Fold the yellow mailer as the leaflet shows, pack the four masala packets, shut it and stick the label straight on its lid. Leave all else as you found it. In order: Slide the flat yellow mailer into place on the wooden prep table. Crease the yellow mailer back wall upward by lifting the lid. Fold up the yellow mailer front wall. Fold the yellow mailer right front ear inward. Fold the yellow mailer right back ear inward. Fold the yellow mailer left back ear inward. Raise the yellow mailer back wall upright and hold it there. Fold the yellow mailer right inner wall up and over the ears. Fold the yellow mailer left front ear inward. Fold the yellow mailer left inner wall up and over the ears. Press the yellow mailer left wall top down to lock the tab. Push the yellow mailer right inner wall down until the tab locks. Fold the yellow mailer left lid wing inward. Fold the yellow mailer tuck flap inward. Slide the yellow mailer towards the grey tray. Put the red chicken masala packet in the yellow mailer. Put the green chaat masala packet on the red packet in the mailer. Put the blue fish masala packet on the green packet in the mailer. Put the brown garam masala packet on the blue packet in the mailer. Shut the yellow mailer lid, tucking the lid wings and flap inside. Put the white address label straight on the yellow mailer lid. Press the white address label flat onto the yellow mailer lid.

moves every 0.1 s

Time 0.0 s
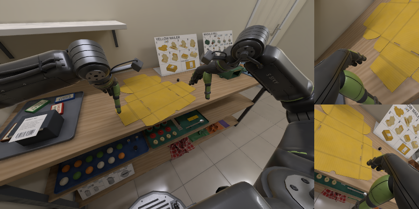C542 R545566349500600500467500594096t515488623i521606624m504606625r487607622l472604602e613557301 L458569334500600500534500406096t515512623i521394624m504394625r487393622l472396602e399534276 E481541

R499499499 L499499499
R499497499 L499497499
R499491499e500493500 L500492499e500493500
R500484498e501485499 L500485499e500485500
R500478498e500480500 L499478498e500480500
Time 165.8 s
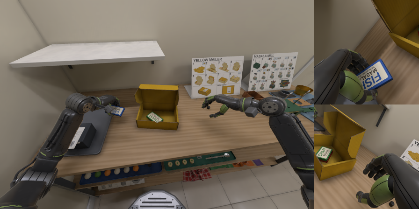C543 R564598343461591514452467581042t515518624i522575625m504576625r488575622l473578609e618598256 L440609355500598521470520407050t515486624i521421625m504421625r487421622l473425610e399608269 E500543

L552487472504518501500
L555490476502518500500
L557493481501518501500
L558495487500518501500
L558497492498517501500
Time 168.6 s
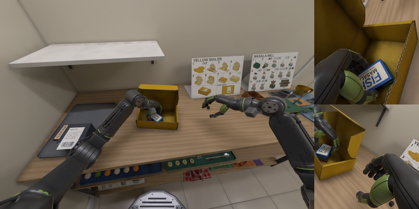C543 R564598343461591514452467581042t515518624i522575625m504576625r488575622l473578609e618598255 L494624358501600501431501428053t515488624i521420626m504420625r487420622l473424610e429607292 E500543

Lt500504500i500495500m500495500r500494500l500494500
Lt500509500i500490500m500491500r500490500l500488500
Lt500507500i500493500r500493500l500490500
hold
Lt500501500l500496499
hold
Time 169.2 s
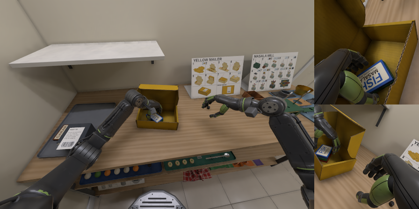C543 R564598343461591514452467581042t515518624i522575625m504576625r488575622l473578609e618598255 L494624358501600501431501428071t515496624i521411626m503410625r487410622l472410609e429607292 E500543

L499496499
L499479497504500498500
L497463494509500496500
L489461484511500496500
L480469475510499497500
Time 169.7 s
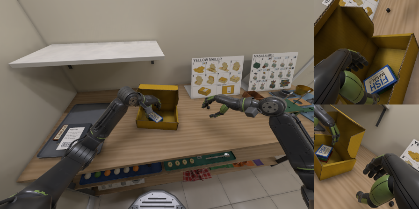C543 R564598343461591514452467581042t515518624i522575625m504576625r488575622l473578609e617598255 L492610354505599513431513429071t515496624i521411626m503410625r487410622l472409609e425606291 E500543

L469480471507498497500e473510479
L459489471505496498500
L451495481504491499500
L445498494502487499500
L442500502501486499500
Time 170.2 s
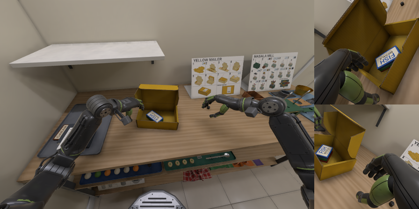C543 R564598343461591514452467581042t515518624i522575625m504576625r488575622l473578609e618598256 L471605345506597523441522422071t515496624i521411626m503410625r487410622l472409609e408610277 E500543

L441501504501485499500
L441502501500486500500
L441502497499487500500
L442502494499488500500e475494470
L442502492499489501500e477492469
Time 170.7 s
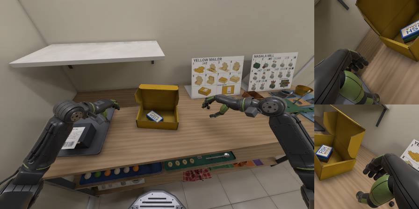C543 R564598343461591514452467581042t515518624i522575625m504576625r488575622l473578609e618598256 L436607345500597523464522409071t515496624i521411626m503410625r487410622l472409609e393607261 E500543

L442502491498490501500e478490469
L442501491498490501500
L442501491498490501500
L442500491498489501500
L442500492498489501500
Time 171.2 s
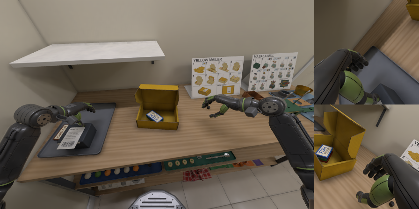C543 R564598344461591514452467581042t515518624i522575625m504576625r488575622l473578609e618598256 L404607340495598520482519403071t515496624i521411626m503410625r487410622l472409609e383602245 E500543

L442500491498490501500e494495481
L442501491498490501500
L442501491498489501500
L442500491498489501500
L447504492497490500500
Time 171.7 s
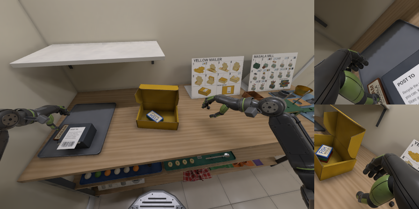C543 R564598344461591514452467581042t515518624i522575625m504576625r488575622l473578609e618598256 L376608335492598516500516401071t515496624i521411626m503410625r487410622l472409609e380599237 E500543

L463521496491494495500
L482535500486497490500
L494526501490499493500
L499508500
hold
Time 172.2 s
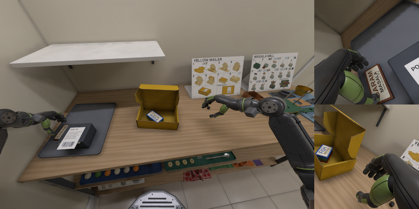C543 R564598343461591514452467581042t515518624i522575625m504576625r488575622l473578609e618598256 L365619334501600501506500400071t515496624i521411626m503410625r487410622l472409609e378596240 E500543

L501498499
hold
hold
L502500500
hold
L502499500
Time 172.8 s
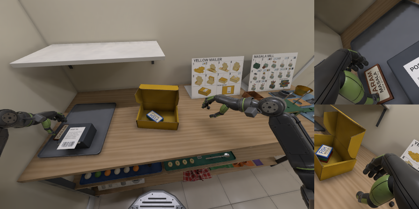C543 R564598344461591514452467581042t515518624i522575625m504576625r488575622l473578609e618598256 L366619334501600501506501400071t515496624i521411626m503410625r487410622l472409609e379596240 E500543

hold
hold
hold
L500511500500502500500t500511500i500488500m501488500r500488500l500490495
L501523500500504500500t500521497i500477495m501477497r500476496l500483491
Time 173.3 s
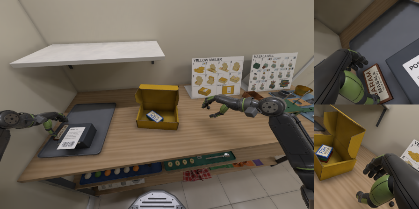C543 R564598344461591514452467581042t515518624i522575625m504576625r488575622l473578609e618598256 L366623334501600501504501400084t515502625i521403626m504404625r487404622l473405607e379597240 E500543

L501528499t498523493i500476492m500475494r500479495l500479487
L501524499500501500500t498516493m500484494r500486495
L501513499i500493496r500492496
L500504499t502504497l499494496
Lt502502499l499496497
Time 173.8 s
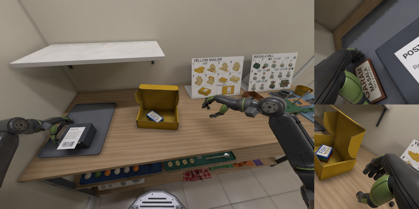C543 R564598344461591514452467581042t515518624i522575625m504576625r488575622l473578609e618598256 L366631334501600501502501400096t514523617i521384618m504383619r487383615l473387596e381601239 E500543

Ll499497497
hold
hold
hold
L500498500
Ll500500501
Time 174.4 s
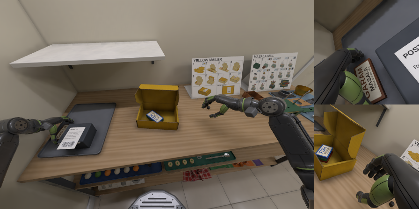C543 R564598344461591514452467581042t515518624i522575625m504576625r488575622l473578609e618598256 L366631334501600501503501400096t515523617i521383618m504383619r487382615l472386594e381601239 E500543

hold
hold
Lt500491505i500512507m500512506r500512506l500510508
Lt500488506l500511508
Li500514506m500512505r500512505l500510507
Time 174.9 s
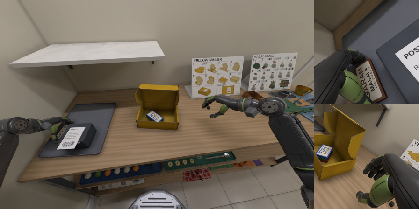C543 R564598344461591514452467581042t515518624i522575625m504576625r488575622l473578609e618598256 L366631334501600501503501400096t515520619i521388621m504389622r487388618l472391599e381600239 E500543

Lt500488504i500513503m500511502r500510502l500510506
Lt500489502m500511501r500514501l500509505
Lt500502499i500501500m500513500l500508504
Lt500496501i500503501m500499500r500501500l500501500
Lt499487504i500506502m500498501r501501500l500498499
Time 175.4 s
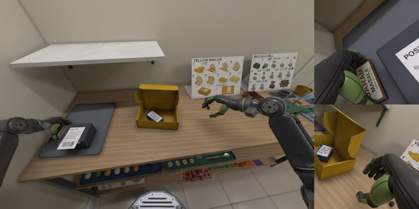C543 R564598344461591514452467581042t515518624i522575625m504576625r488575622l473578609e618598256 L366631335501600501502501400096t516514622i521400625m504402625r487403621l472406608e381601239 E500543

Lt499478505i500509502m500498501
Lt499481504m500500501
Li499511501m500503500l500498499
Lt500483503m500504500r500504501
hold
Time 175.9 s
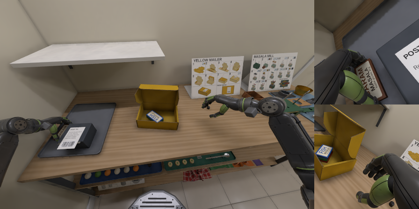C543 R564598344461591514452467581042t515518624i522575625m504576625r488575622l473578609e618598256 L366631334501600501503501400095t515510623i521401625m504399625r488400621l473406607e381600239 E500543

hold
hold
L500485499502500501500
L500468498504500503500
L500454499502500502500
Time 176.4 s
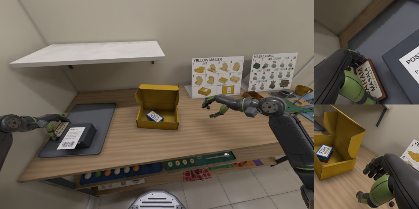C543 R564598344461591514452467581042t515518624i522575625m504576625r488575622l473578609e618598256 L366622334498600504502504400095t515510623i521401625m504400625r487401621l473407608e380599238 E500543

L503451499499501499500
L515458501499503498500
L531471503500506498500
L546484504502508499500
L555494504504509501500
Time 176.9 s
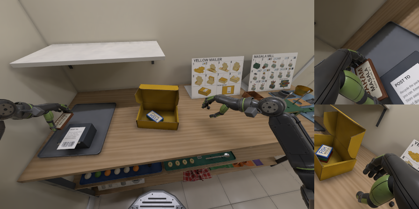C543 R564598344461591514452467581042t515518624i522575625m504576625r488575622l473578609e618598256 L381606336500600505493505400095t515510623i521401625m504400625r487401621l473406607e376592242 E500543

L560498503505510501500
L560498503505511500500
L560498504505511500500
L560498504505511500500e511512517
L560497504505511501500e513513520
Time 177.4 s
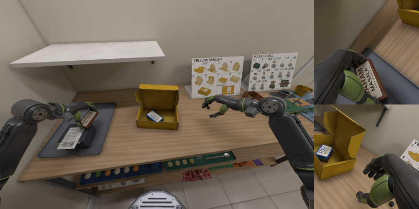C543 R564598344461591514452467581042t515518624i522575625m504576625r488575622l473578609e618598256 L413606339500599514473513405095t515510623i521401625m504400625r487401621l473406607e380598247 E500543

L560498504505510501500e515513523
L559497504505510500500e517513525
L559497503505511500500e520514527
L559496502505511500500e524513529
L559496502504511500500t499483503r500503501e527512530
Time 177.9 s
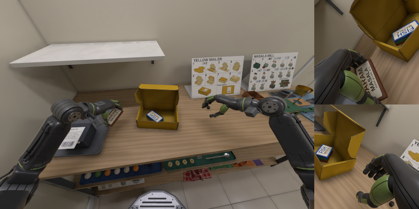C543 R564598344461591514452467581042t515518624i522575625m504576625r488575622l473578609e618598256 L442605341502598521456520412095t515510623i521401625m504400625r487401621l473406607e390605262 E500543

L559496500503512500500
L559497498501512500500
L558498497500512500500t499484503i500511502r501502500
L557498498499513500500
L553500505498511500500
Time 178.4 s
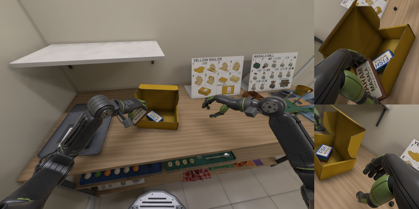C543 R564598344461591514452467581042t515518624i522575625m504576625r488575622l473578609e618598256 L478604342506598521436520426095t514510623i521401625m504400625r488400621l473405607e407608279 E500543

L548502515497508500500
L541506528495505501500
L532511536493502501500
L520521530491500502500
L510529520489500504500
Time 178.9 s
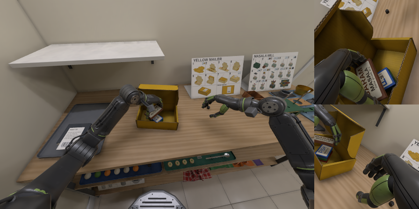C543 R564599343461591514452467581042t515518624i522575625m504576625r488575622l473578609e617598255 L495612356503600507431507428095t514510623i521401625m504400625r488400621l473405607e426604293 E500543

L503529510492500503500
L499522503496500502500
L498512500
hold
L499500499500499499500
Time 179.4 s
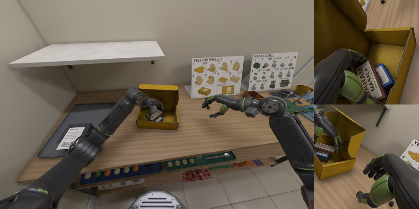C543 R564598343461591514452467581042t515518624i522575625m504576625r488575622l473578609e618598255 L496620358501600501430501428095t514510623i521401625m504400625r488400621l473405607e429604294 E500543

hold
hold
Lt501484503r499503501
hold
L498498499
hold
